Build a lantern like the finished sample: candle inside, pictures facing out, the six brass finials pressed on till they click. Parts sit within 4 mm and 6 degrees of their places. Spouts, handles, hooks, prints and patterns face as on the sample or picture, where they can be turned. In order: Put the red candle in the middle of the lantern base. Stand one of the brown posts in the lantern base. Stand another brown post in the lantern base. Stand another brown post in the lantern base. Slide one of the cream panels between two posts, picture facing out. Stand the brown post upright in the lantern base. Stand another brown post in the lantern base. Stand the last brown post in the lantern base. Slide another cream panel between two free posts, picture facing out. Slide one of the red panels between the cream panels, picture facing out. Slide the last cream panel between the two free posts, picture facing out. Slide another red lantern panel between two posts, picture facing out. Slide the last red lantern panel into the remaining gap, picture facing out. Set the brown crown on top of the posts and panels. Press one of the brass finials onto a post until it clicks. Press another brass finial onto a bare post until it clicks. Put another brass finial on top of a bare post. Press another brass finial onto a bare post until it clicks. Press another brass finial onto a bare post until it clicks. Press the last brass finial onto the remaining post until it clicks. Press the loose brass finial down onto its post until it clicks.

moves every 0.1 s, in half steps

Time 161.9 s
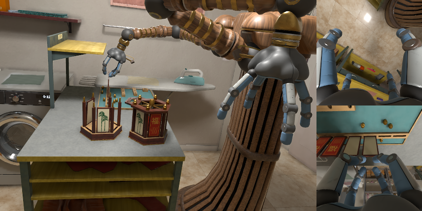C519 R424588649460591494447471420035t500473679i527500678m500527678r473500679e538510713 L572549394500600500498500600195t500610679i610500679m500390679r390500679e501481468

R502500498
hold
hold
hold
hold
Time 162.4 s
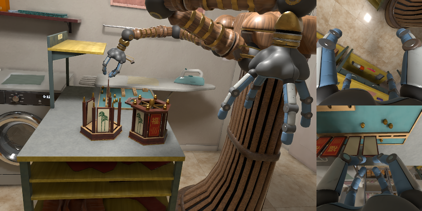C519 R424587648460591494447471420035t500473679i527500678m500527678r473500679e538510712 L572549394500600500498500600195t500610679i610500679m500390679r390500679e501481468

R502498498
R502498496
hold
hold
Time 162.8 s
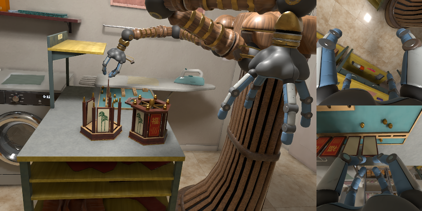C519 R424588648460591494447471420035t500473679i527500678m500527678r473500679e538511712 L572549394500600500498500600195t500610679i610500679m500390679r390500679e501481468

R502500498
hold
R504504498500498498500
R510514497501498490500
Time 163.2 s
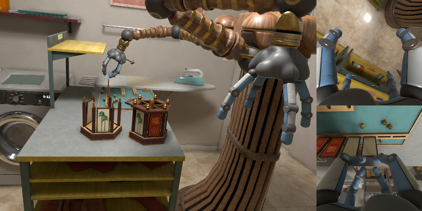C519 R425589648461592494447473419035t500473679i527500678m500527678r473500679e538511712 L572549394500600500498500600195t500610679i610500679m500390679r390500679e501481468

R512526497503498488500
R508538499503498492500e483514490
R512538501500500496500e490514495
R522524502500500496500
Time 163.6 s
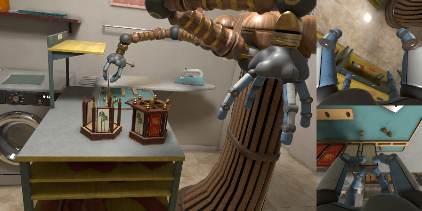C519 R427597648467594495446477419035t500473679i527500678m500527678r473500679e535513711 L572549394500600500498500600195t500610679i610500679m500390679r390500679e501481468

R530510505501500494500
R530504505501500494500
R526504505501500494500
R526504503501500494500r502497499
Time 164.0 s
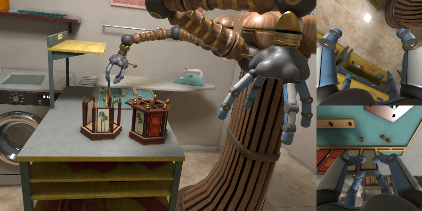C519 R432598648471595495446479419040t500473679i527500678m495532680r468505680e537513712 L572549394500600500498500600195t500610679i610500679m500390679r390500679e501481467

R524504502501500494500m504495499r505495498
Rm506492498r508494497
Rm506490498r510493497
Rm507489497r511493496
